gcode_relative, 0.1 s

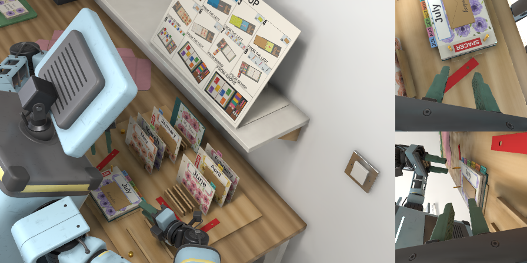R 358 -145 76, -14 96 -25, 22 -22 -95, 24. L 357 120 73, -11 -45 -89, -88 47 -13, 38. Base. Camera -156 -919 1380, 45 53 -72, 82 -56 10

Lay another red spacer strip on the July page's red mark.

T1 G91 G1 X14.0 Y-16.2 Z4.8 A1.1 B-6.3 C0.8 S24.4
T2 G91 G1 X3.4 Y1.0 Z-3.3 A3.7 B-2.2 C-5.3 S38.3
